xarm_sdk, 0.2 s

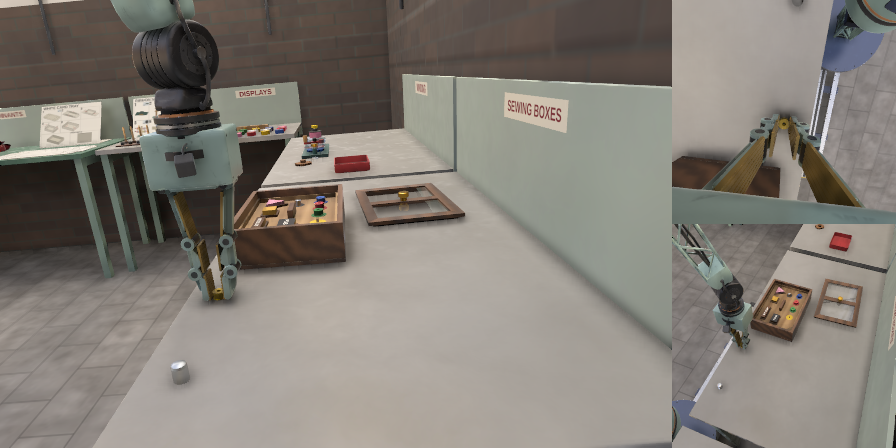R 459 -304 27, 0 0 -100, 1 100 0, 20. Base. Camera -211 -519 328, 95 3 -31, 0 -100 -9
arm.set_servo_cartesian([458.9, -303.9, 26.9, -180.0, 0.0, 179.3])
arm.set_gripper_position(94)
base.move(0.0, 0.0, 0.0)

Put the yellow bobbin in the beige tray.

arm.set_servo_cartesian([459.1, -304.4, 36.6, -180.0, -0.1, 179.4])
arm.set_gripper_position(53)
